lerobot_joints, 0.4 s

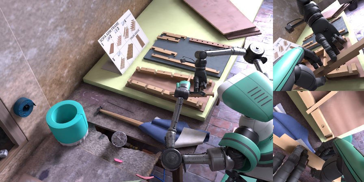R joints 131 53 -90 102 138 -85 115, 477 -55 201, -45 85 -26, 11 -24 -96, 31, tips 15 24 124, 24 70 126, 6 69 125, -10 42 56, -22 42 51. L joints 114 44 -66 115 92 -60 13, 522 -20 206, 11 -25 -96, -46 85 -27, 25, tips 15 -27 124, 24 -67 126, 6 -67 125, -10 -41 66, -22 -39 59. Torso joints 62. Base. Camera -70 985 1445, 49 -50 -71, -79 -60 -12
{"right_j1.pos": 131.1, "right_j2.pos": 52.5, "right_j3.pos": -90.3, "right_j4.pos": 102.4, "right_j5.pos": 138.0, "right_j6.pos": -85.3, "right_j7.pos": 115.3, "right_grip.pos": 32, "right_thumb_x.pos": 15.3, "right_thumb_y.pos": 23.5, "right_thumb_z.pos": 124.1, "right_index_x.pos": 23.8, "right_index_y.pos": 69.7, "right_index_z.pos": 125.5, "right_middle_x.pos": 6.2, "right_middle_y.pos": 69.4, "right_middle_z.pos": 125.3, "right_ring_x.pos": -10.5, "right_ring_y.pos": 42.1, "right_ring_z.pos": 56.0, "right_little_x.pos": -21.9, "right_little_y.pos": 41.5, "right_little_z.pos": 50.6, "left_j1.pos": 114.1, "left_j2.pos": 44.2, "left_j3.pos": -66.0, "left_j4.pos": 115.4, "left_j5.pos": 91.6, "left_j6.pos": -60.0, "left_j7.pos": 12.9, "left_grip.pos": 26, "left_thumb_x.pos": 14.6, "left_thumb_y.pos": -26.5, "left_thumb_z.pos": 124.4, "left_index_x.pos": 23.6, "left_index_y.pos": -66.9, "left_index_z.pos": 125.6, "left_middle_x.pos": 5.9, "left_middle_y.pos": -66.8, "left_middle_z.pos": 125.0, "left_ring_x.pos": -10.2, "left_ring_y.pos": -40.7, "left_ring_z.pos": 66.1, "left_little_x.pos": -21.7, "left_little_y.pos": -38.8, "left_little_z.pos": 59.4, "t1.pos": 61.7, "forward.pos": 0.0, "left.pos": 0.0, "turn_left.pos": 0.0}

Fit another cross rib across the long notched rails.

{"right_j1.pos": 131.1, "right_j2.pos": 52.5, "right_j3.pos": -90.3, "right_j4.pos": 102.4, "right_j5.pos": 138.0, "right_j6.pos": -85.3, "right_j7.pos": 115.3, "right_grip.pos": 17, "right_thumb_x.pos": 16.4, "right_thumb_y.pos": 39.5, "right_thumb_z.pos": 120.2, "right_index_x.pos": 22.8, "right_index_y.pos": 61.0, "right_index_z.pos": 123.6, "right_middle_x.pos": 5.5, "right_middle_y.pos": 60.9, "right_middle_z.pos": 122.3, "right_ring_x.pos": -10.7, "right_ring_y.pos": 42.3, "right_ring_z.pos": 55.9, "right_little_x.pos": -21.2, "right_little_y.pos": 40.7, "right_little_z.pos": 51.3, "left_j1.pos": 114.1, "left_j2.pos": 44.2, "left_j3.pos": -66.0, "left_j4.pos": 115.4, "left_j5.pos": 91.6, "left_j6.pos": -59.9, "left_j7.pos": 13.0, "left_grip.pos": 16, "left_thumb_x.pos": 14.6, "left_thumb_y.pos": -31.6, "left_thumb_z.pos": 124.4, "left_index_x.pos": 23.6, "left_index_y.pos": -60.9, "left_index_z.pos": 125.6, "left_middle_x.pos": 5.9, "left_middle_y.pos": -62.8, "left_middle_z.pos": 125.0, "left_ring_x.pos": -10.3, "left_ring_y.pos": -40.8, "left_ring_z.pos": 66.2, "left_little_x.pos": -21.4, "left_little_y.pos": -38.8, "left_little_z.pos": 59.5, "t1.pos": 61.8, "forward.pos": -0.1, "left.pos": 0.0, "turn_left.pos": 0.0}
